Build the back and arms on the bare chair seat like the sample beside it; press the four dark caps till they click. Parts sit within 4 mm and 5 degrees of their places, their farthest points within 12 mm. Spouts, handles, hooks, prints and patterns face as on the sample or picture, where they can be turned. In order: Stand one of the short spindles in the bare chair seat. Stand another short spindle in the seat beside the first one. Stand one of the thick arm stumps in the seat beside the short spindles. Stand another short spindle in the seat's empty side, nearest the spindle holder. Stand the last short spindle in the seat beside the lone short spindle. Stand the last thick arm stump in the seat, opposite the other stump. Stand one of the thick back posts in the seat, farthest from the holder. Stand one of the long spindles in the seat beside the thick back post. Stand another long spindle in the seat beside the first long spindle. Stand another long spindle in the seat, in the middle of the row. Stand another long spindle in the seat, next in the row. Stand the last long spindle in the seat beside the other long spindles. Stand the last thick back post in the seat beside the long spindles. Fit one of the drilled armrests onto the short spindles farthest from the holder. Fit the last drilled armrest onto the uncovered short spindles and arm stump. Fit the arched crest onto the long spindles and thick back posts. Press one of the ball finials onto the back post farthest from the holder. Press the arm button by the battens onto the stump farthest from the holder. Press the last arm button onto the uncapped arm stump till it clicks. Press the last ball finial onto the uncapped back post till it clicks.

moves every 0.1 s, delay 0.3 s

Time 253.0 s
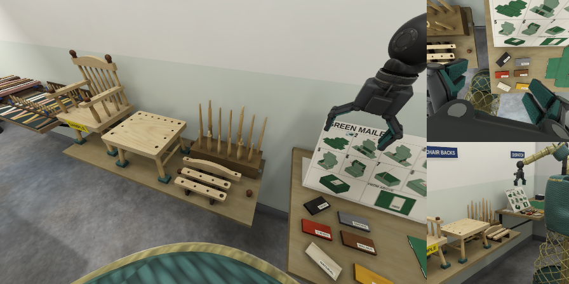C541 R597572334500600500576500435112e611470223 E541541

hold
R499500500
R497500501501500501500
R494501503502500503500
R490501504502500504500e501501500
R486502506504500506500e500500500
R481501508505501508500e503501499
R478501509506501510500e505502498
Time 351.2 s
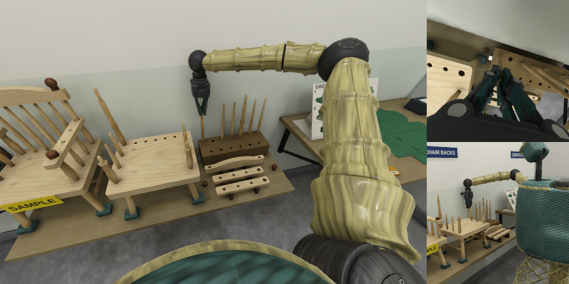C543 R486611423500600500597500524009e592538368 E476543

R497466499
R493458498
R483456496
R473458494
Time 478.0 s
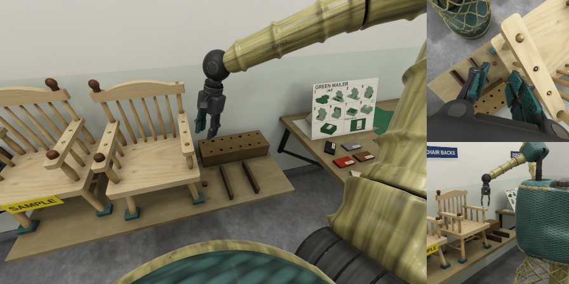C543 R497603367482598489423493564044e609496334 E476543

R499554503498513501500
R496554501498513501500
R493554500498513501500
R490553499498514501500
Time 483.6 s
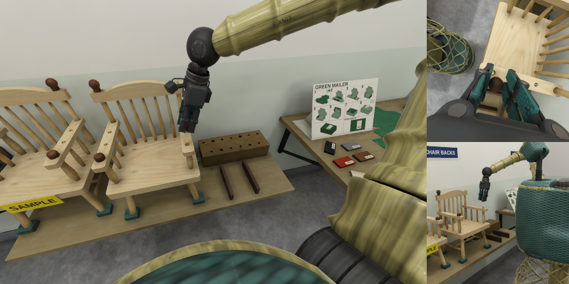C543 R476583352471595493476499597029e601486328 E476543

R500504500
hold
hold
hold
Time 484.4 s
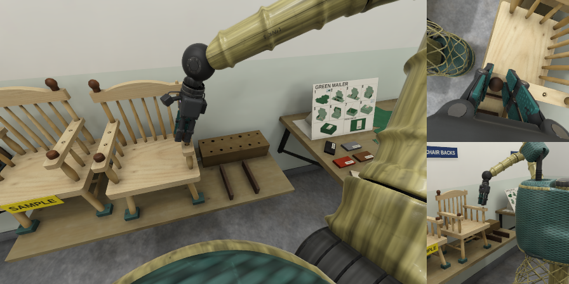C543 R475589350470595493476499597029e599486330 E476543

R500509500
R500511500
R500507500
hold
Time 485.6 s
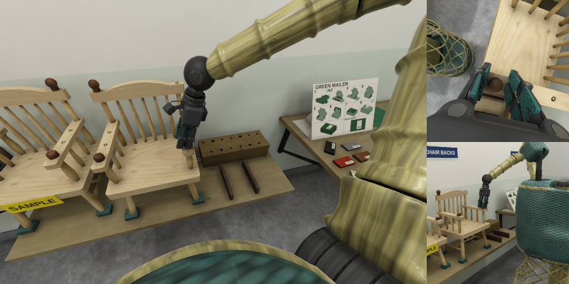C543 R475596350470595493476500597039e597487332 E476543

R500487499500500498500
R498489500502500493461
R497491500503500487500
R495496498504500483500
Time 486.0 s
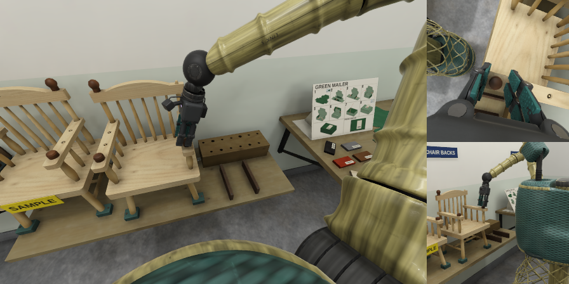C543 R475591350472596493476500597039e598486330 E476543

R495504498504500482500
R497509499503500486500
R498510501502500494500
R500510501
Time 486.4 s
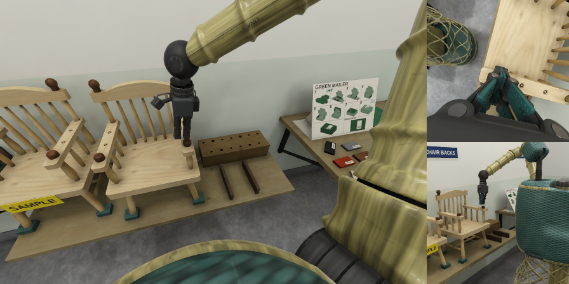C543 R474590350494600498476500597000e580475326 E476543

R501511500
R500514500e497505507
R500519500
R501521501
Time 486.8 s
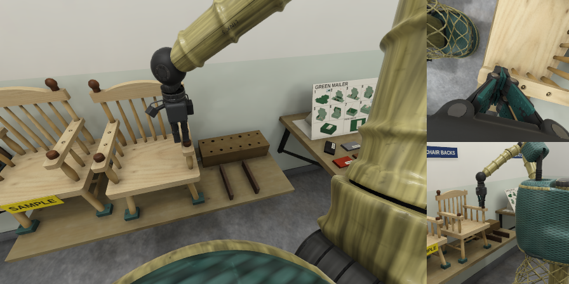C543 R473593350500600500476500597000e573473326 E476543

hold
hold
R501511500
R502499501
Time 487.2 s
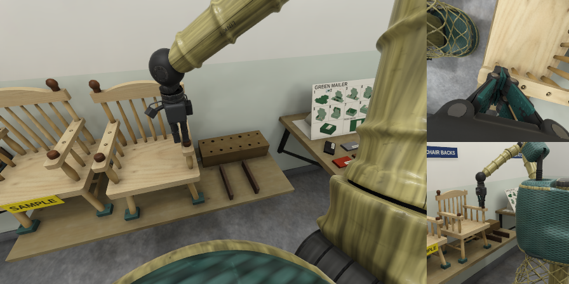C543 R473593351502600501476500597000e572473327 E476543

R503484504
R504469508499500503500
R509469520499500503500
R514480534499500503540
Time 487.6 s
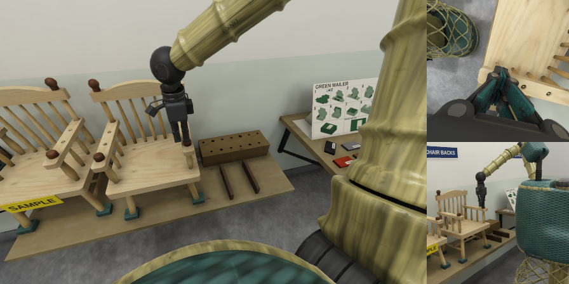C543 R474590351500600500476500597000e575473324 E476543

R516497543499500504540
R517510546499500504540
R515520544500500503522
R512527541500500503500
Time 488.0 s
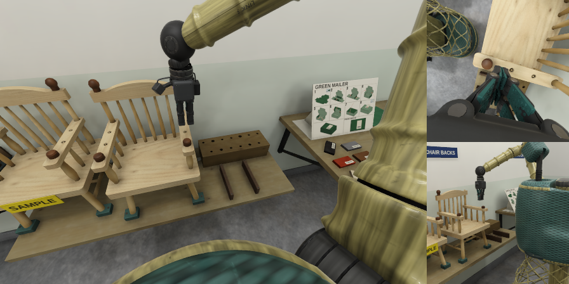C543 R479581364494600498476500597019e587478327 E476543

R509533539500500504500e508527526
R507536537500500504500
R506539536500500504500
R503540534500500504500
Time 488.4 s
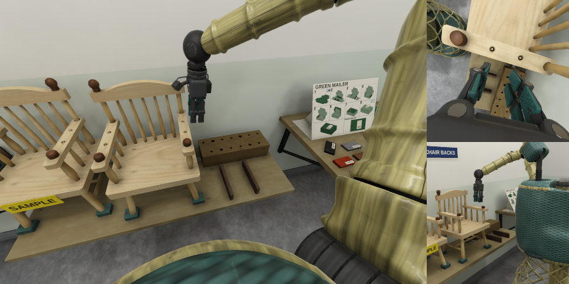C543 R485592383489599497476500597041e592489337 E476543

R500541532500500504500
R498542531500500504500
R497543530500500504500
R495543528500500504500
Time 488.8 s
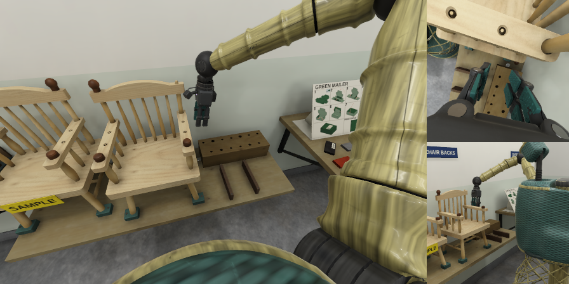C543 R486609398483598495476500597041e591501348 E476543

R492544527500500504500
R490544526500501504500
R488545524499501504500
R486545521500500504500
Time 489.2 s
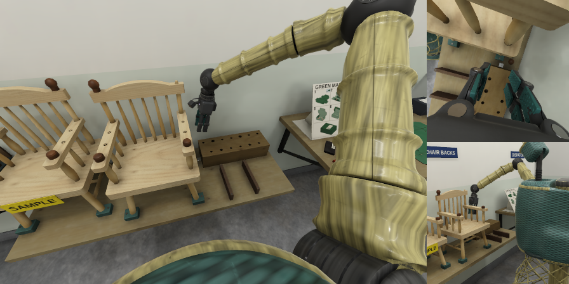C543 R484628411477597494475500597041e587515359 E476543

R484543517500500504500
R483539513500500504500
R485529508
R489519503
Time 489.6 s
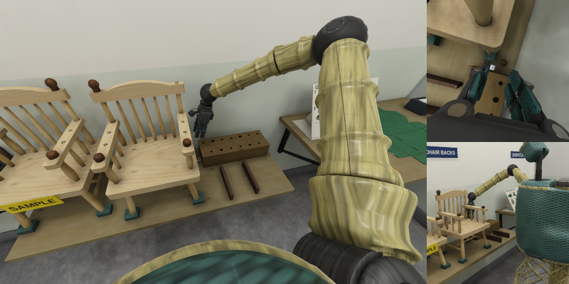C543 R479648421472596492476501597041e580530368 E476543

R493510500501500501500
R496505500
R498502500
hold
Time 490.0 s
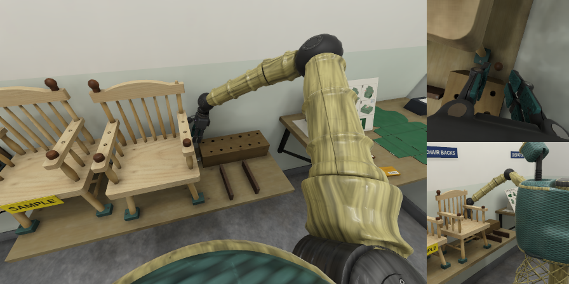C543 R474657423470595492476500597041e576537372 E476543

hold
hold
R495508500
R491518500
R488526500
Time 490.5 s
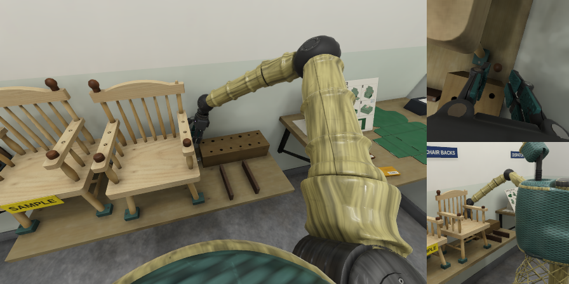C543 R474658423469595493476500597041e575537372 E476543

R488528499500501501500
R489529497
R490528498500500500500
R492524498
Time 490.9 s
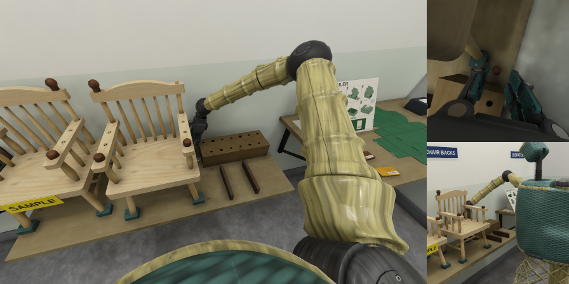C543 R470667423469595492476500597041e570543375 E476543

R494518498
R495514498
R496513498
R496513499
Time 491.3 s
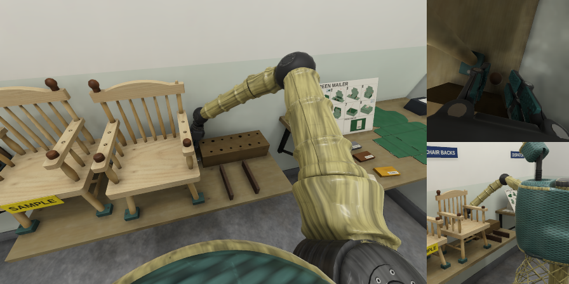C543 R466678422469595492476500597041e564550377 E476543

R496511499
R498506499
hold
hold
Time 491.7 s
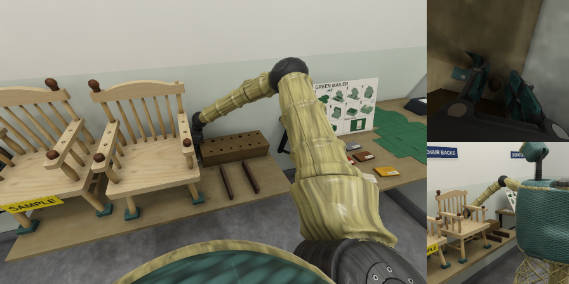C543 R464684422469595492476500597041e561554379 E476543

R500500500500500500460
hold
hold
hold
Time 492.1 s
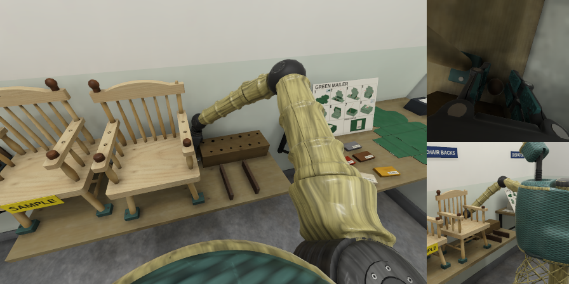C543 R463685422469595492476500597039e561554379 E476543

R501494500
R505484501
R508473503
R510466503
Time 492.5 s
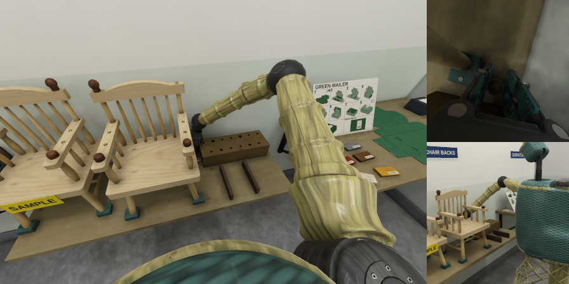C543 R464684422469595492476500597031e562554378 E476543

R510462503
R510461502
R509461501
R508461502
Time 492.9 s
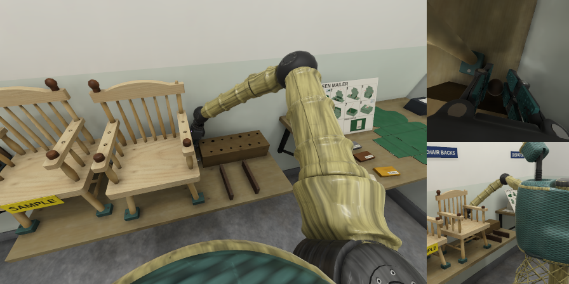C543 R468670423469595493476500597031e568545376 E476543

R509457502
R510451500
R510447498
R508446497
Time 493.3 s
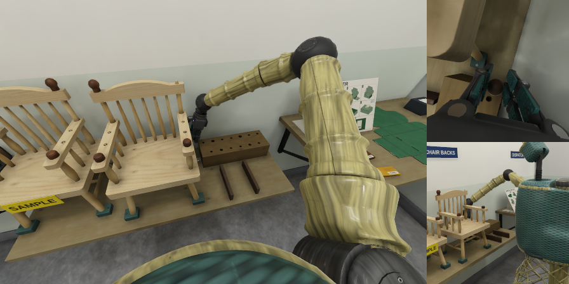C543 R472652424469595492476500597031e576535371 E476543

R506446497
R506447497
R505446496
R504446495
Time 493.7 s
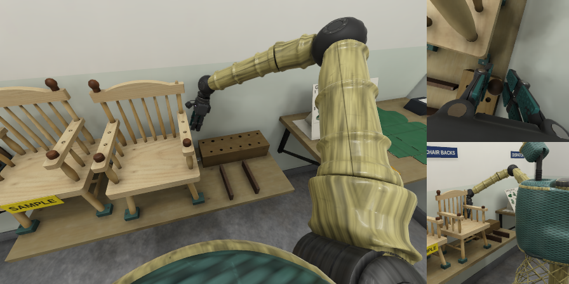C543 R476629423469595493476500597031e584524365 E476543

R503446496
R503446497
R504445497
R503446497
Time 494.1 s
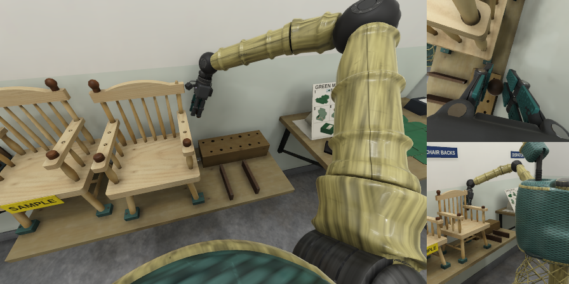C543 R479605422469595493476500597031e589514358 E476543

R502446497
R501446497
R499446496
R496446495
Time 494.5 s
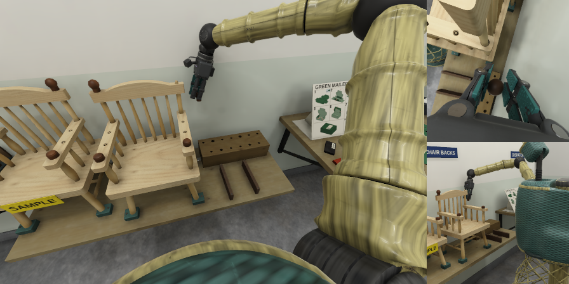C543 R480581420469595492476500597031e592506351 E476543

R492448492
R486450488
R479457483
R470468476
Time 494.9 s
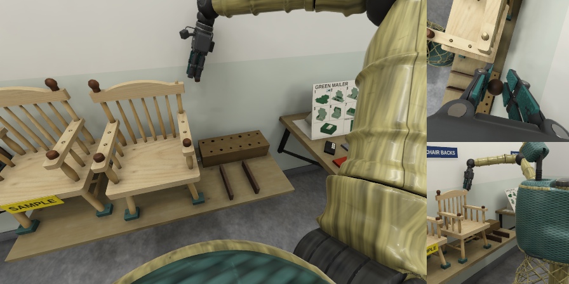C543 R479557418469595492476500597031e590498346 E476543

R467485473
R469502474
R478514481
R489520490
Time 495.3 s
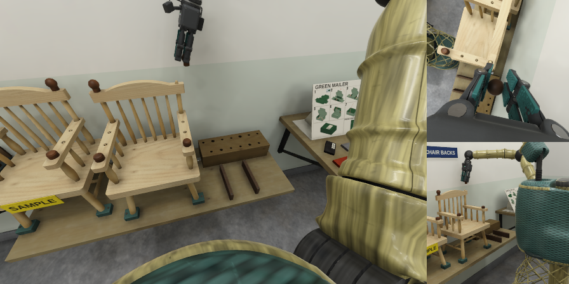C543 R468543408470595492476500597031e583491342 E476543

R496518497
R499511499
R500505499
hold
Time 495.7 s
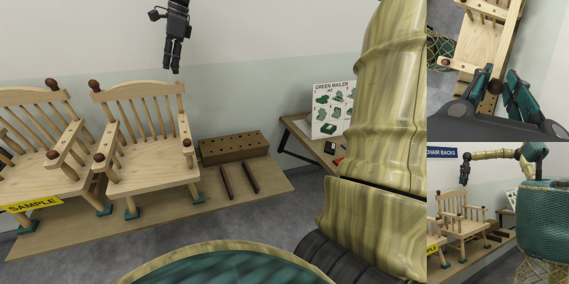C543 R461550403469595492476500597031e580490343 E476543

hold
hold
R499505500
R498509499
R499510500
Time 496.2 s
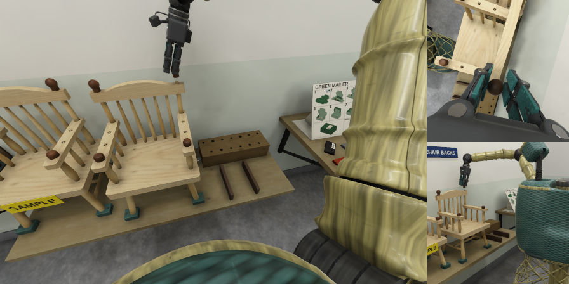C543 R461552403469595492476500597031e581491343 E476543

R500508500
R500509500
R500510499
R499507500
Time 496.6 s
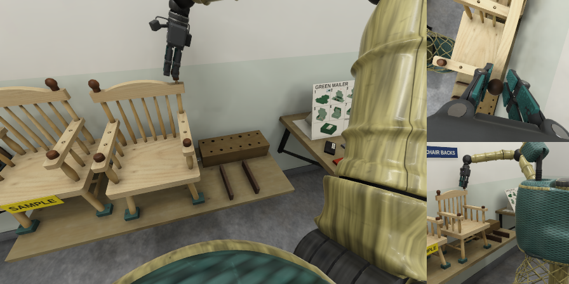C543 R461555403469595492476500597031e581492344 E476543

hold
R500502500
hold
R500502500500500500512
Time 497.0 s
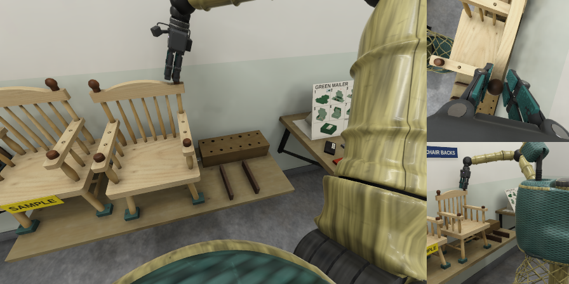C543 R461558403469595492476500597031e581492345 E476543

hold
hold
hold
R499498499
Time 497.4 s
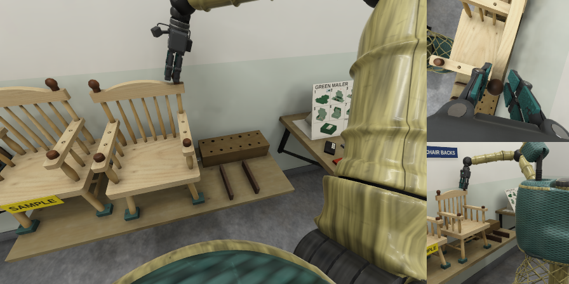C543 R461559403469595492476500597043e581493345 E476543

R499491500
R500484500
R500481499501500498500
R500482499502500495460
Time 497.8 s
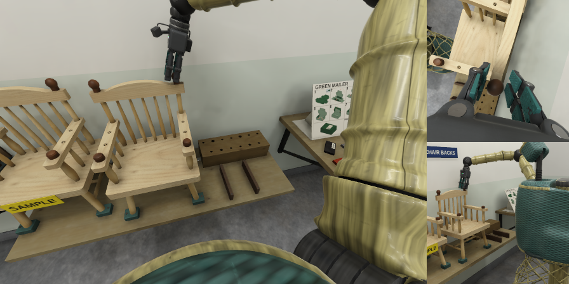C543 R461557403469595492476500597043e581492344 E476543

R499486500503500489460
R498492499504500484460
R497500499505500482471
R497507499504500483500
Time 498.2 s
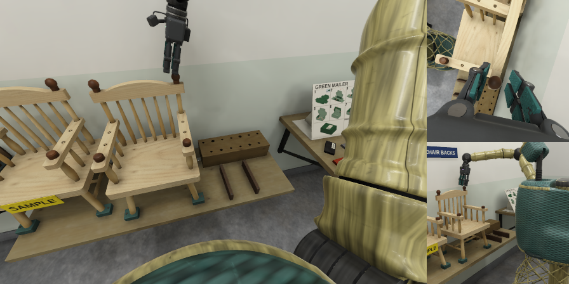C543 R461550403477597494476500597029e575487341 E476543

R499510500503500489500
R500511500
R500512500
R499513500
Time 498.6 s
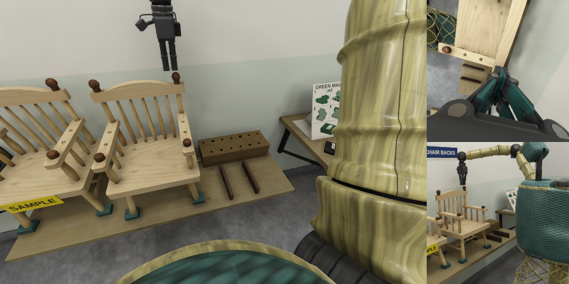C543 R460552402499600500476500597000e562481338 E476543

R497520501
R497525502
R499526503
R499526503
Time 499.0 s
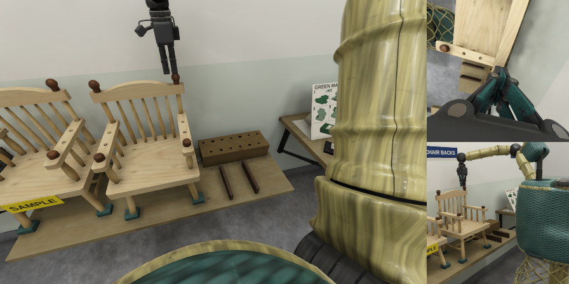C543 R460553403500600501476499597000e561482339 E476543

hold
hold
R500517503
R501507503
R502491502
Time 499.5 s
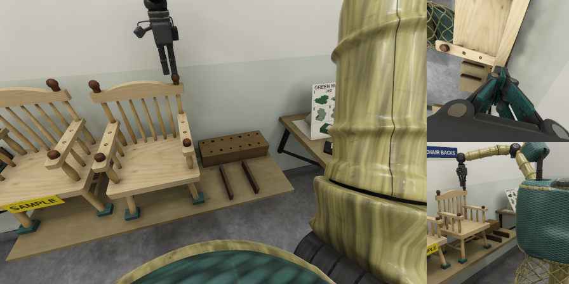C543 R459553403502600502476499597000e559481339 E476543

R503472500
R508457498
R514457498500500500540
R523468501500500500540
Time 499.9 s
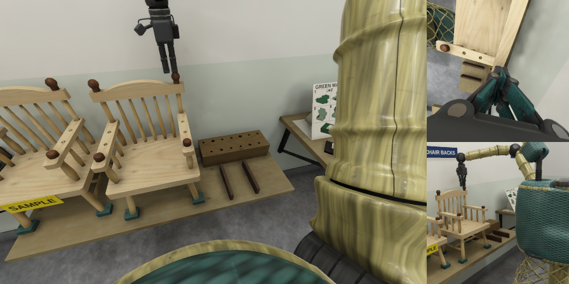C543 R460550402500600500476500597000e561480336 E476543

R529479504500500500540
R527489503499500500540
R519495501500500500540
R509500500500500499540
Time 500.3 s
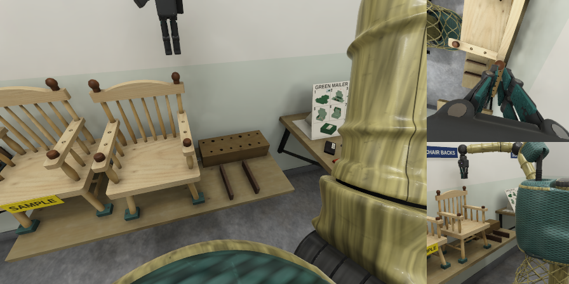C543 R468534403500600501476499597038e568478332 E476543

R503500500500500499533
R500500500
hold
hold
